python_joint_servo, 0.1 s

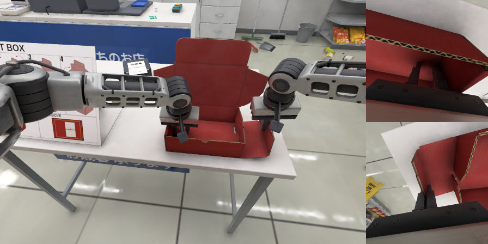R joints 93 34 -110 87 79 -71 55, 535 -192 862, 21 -12 -97, -3 99 -13, 2. L joints 79 22 -99 85 64 -69 71, 526 74 817, 30 0 -95, -3 100 -1, 30. Torso joints 391. Base. Head 8 45. Camera 118 12 1266, 70 10 -71, 14 -99 0
right.servo_j([1.620, 0.586, -1.914, 1.513, 1.371, -1.236, 0.952])
right.gripper.move(0.002)
left.servo_j([1.382, 0.387, -1.732, 1.480, 1.121, -1.210, 1.242])
left.gripper.move(0.030)
torso.move(0.391)
base.move(0.000, 0.000, 0.000)
head.move(0.139, 0.787)

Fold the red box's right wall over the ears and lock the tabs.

right.servo_j([1.662, 0.504, -1.936, 1.513, 1.328, -1.341, 1.019])
right.gripper.move(0.001)
left.servo_j([1.361, 0.382, -1.743, 1.456, 1.115, -1.189, 1.233])
left.gripper.move(0.029)
torso.move(0.390)
head.move(0.137, 0.786)
